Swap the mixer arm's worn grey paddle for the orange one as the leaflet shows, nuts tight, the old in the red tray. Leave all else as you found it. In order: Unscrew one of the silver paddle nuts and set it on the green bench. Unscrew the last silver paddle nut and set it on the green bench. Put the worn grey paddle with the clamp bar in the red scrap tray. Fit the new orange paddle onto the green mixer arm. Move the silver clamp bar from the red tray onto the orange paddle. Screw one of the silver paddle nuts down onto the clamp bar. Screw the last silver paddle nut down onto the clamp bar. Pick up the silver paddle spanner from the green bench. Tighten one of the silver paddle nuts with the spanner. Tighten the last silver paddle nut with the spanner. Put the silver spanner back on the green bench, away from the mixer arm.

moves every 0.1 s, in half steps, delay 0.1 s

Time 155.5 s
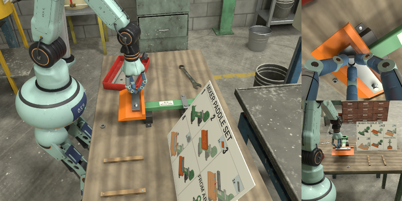C538 R476663480500600500536500407013t500486646i513506646m488508646e417540498

R500502500501602502500
R500502500500602500500
R498500501500604500500
R500500500500604500500
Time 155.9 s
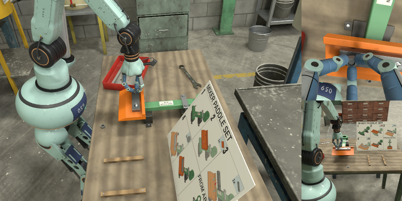C538 R476664480500600500452500412013t500485646i513506646m488508646e417540498

R500502500500606500500t500511495i482492490m514489491
R500502500500606500500
R500502500501606502500
R500502500501598502500
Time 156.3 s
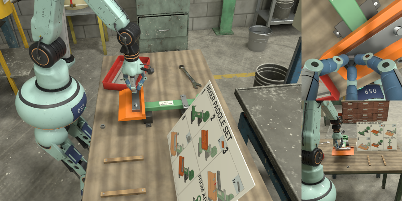C538 R476664480500600500404500472013t500485646i512507646m487507646e417540498

R500502500500562500500
hold
R500500500500504500500
hold
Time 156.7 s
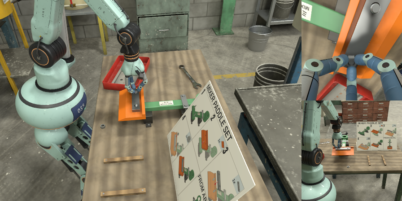C538 R476664480500600500400500509013t500485646i512507646m487507646e417540498

hold
R501502502500496500500t500509496i488494493m511493494
R501502502500490500500t500503499i496498498m504497498
R500502500500480500500t500499500i501500500m499501500
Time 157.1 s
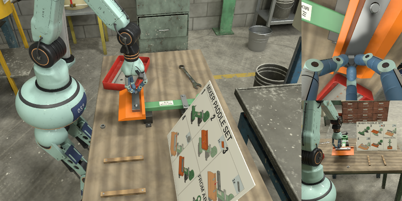C538 R476664480500600500400500509013t500485646i512507646m487507646e417540498

R500502500500464500500t500497500i502501500m497501500
R500502500500436500500t500495500i504502500m496502500
R500500500500412500500t500493500i507504500m495504500
R500500500499400498500m496503500
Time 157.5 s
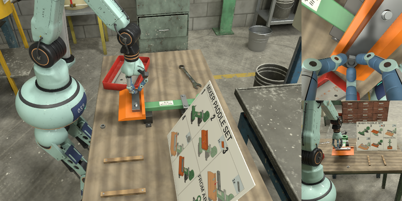C538 R476664480500600500404500471021t500480646i515509647m483509646e417540498

R500500500499396498500t500498500i503502500m498502500
R500500500500396500500
R500500500500394500500t500501500
R500500500499396498500
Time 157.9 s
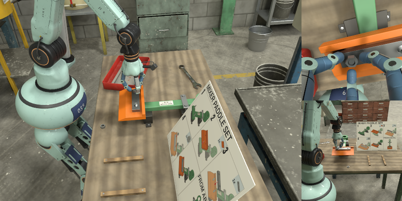C538 R476664480500600500444500417029t500477646i520512647m481511646e417540498

R500500500499398498500
R500500500500398500500
R500500500500396500500
R500500500500398500500
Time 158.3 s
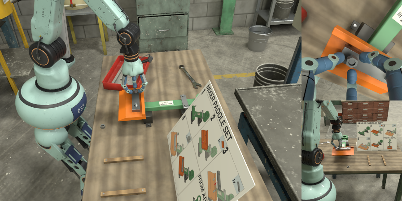C538 R476664480500600500518500402029t500478646i520512647m481511646e417540498

R500500500500396500500
R500500500499394498500
R500500500499396498500
R500500500500398500500
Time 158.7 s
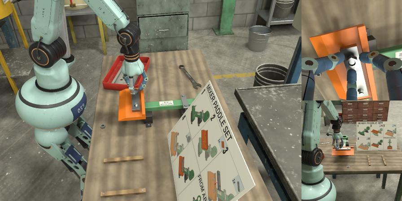C538 R476664480501600500587500451029t500478646i520512647m481511646e417540498

R502500499500396500500
R500500500500396500500
R500500500497398500500
R500500500499396498500
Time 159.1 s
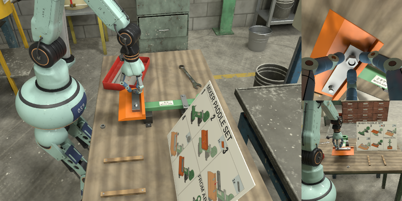C538 R476664480500600501597500526029t500478646i520512647m481511646e417540498

R500500500500394500500
R500500500500398500500
R500500500499398498500
R500500500499398498500
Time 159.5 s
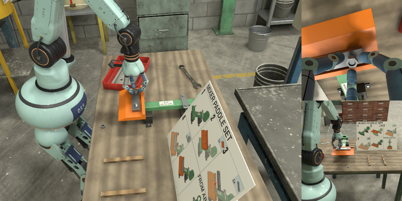C538 R476664480500600501558500582029t500478646i520512647m481511646e417540498

R500500500497396500500
R500500500498396501500
R500500500500404500500
R500500500500438500500
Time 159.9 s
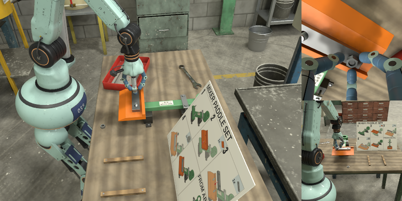C538 R476664480499600500475500597029t500478646i520512647m481511646e417540498

hold
hold
hold
Rt500505500i495497500m504498500
hold
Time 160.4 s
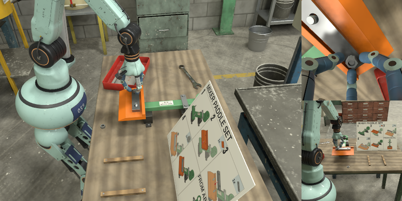C538 R476664480499600500458500591029t500478646i520512647m481511646e417540498

Rt500505500m504498500
Rt500505500i495497500m504497500
Rt500505500i495497500m504497500
Rt500501500i495497500m504497500
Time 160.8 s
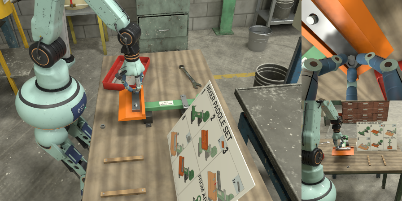C538 R476664480499600500459500591018t500484647i515509647m485509647e417540498

Rt500503498i496497497m504498497
Rt500508496i490494494m510494494
Rt500513493i484491489m516491490
Rt500513494i484491490
R500500500500508500500
R500500500500522500500
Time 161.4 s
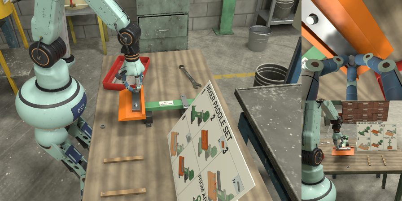C538 R476664480499600500459500591013t500486646i512507646m487508646e417540498

R500500500500548500500m515491491
R500500500500578500500
R500500500500598500500
R500500500500604500500
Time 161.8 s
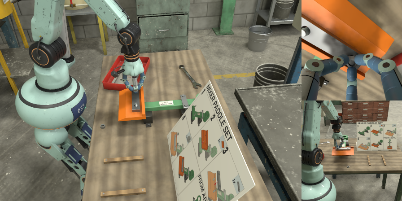C538 R476664480500600500493500600013t500486646i512507646m487508646e417540498

R500502500502606499500
R500502500503606500500
R500500500501604502500
R500500500501604502500
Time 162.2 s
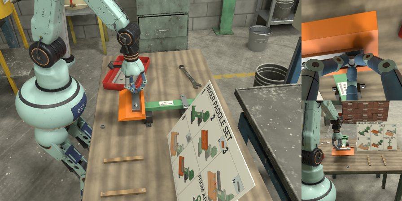C538 R476664480500600500573500569013t500486646i512507646m487508646e417540498

R500500500500602500500
R502502499500604500500
R502502499500604500500
R500500500501606502500
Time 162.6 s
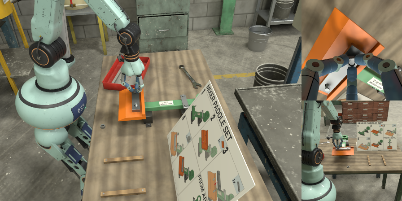C538 R476664480500600500600500509013t500486646i513507646m487508646e417540498

R500500500503606500500
R499502498502604499500
R499500498500604500500
R500500500500606500500
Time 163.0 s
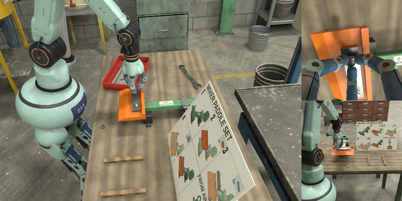C538 R476664480500600501576500435013t500486646i513507646m487508646e417540498

R500502500500604500500t500512494i483492490m513490492
R499502498501604502500
R499500498501602502500
R499500498500604500500
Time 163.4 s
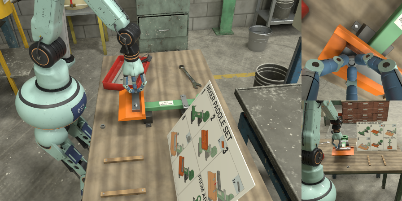C538 R476664480500600500498500400013t500486646i513507646m487507646e417540498

R499502498500604500500
R500502500500606500500
R498502501501606502500
R498502501501604502500
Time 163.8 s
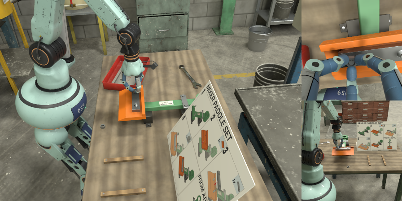C538 R476664480500600500435500424013t500486646i512507646m487507646e417540498

R498502501500606500500
R498502501500604500500
R500502500500582500500
R500502500501540502500
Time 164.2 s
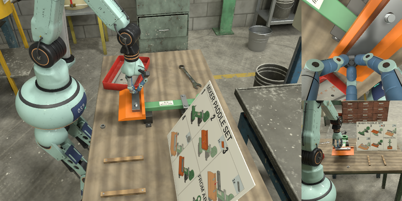C538 R476664480500600500400500491013t500486646i512507646m487507646e417540498

hold
R498502501500500500500
hold
hold
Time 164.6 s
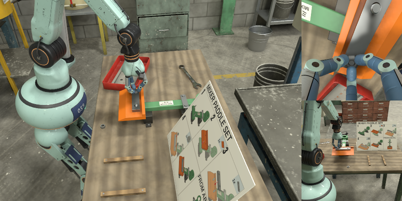C538 R476664480500600500400500509013t500486646i512507646m487507646e417540498

R500502500500496500500t500506497i492496496m507495496
R500502500500492500500t500501500i499500500m501500500
R500500500500480500500t500498500i502501500m498501500
R500500500500464500500t500496500i503502500m497502500
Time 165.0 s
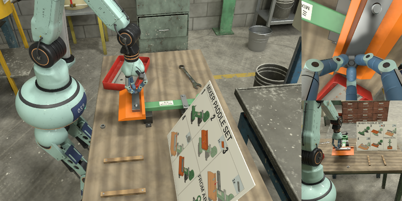C538 R476664480500600500400500507014t500485646i513508646m486507646e417540498

R500502500498434501500t500494500i506503500m495503500
R500502500498410501500t500494500i506503500m495504500
R500500500500398500500i504502500m497502500
R500500500502394499500t500499500
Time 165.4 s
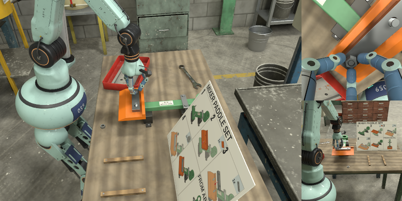C538 R476664480500600499411499454027t500478647i518511646m481511646e417540498

R500500500499394498500
R500500500499398498500
R500498500500396500500
R500500500500396500500
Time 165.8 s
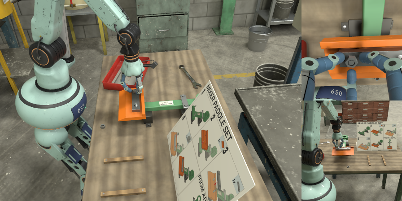C538 R476664480500600500461500408029t500478647i519511646m480511646e417540498

R500500500500394500500
R500500500500396500500
R500500500499396498500
R500500500499396498500
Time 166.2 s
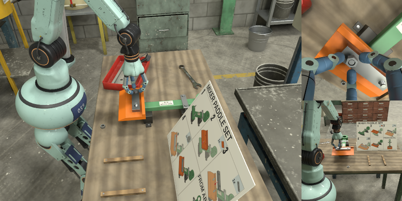C538 R476664480500600500537500407029t500478647i519511646m480511646e417540498

R500500500500396500500
R500500500500396500500
R500500500500396500500
R500500500500396500500
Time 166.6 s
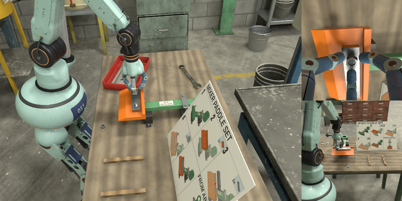C538 R476664480500600500592500460029t500478647i519511646m480511646e417540498

R500500500499396498500
R500500500499396498500
R500500500498396501500
R500500500498396501500
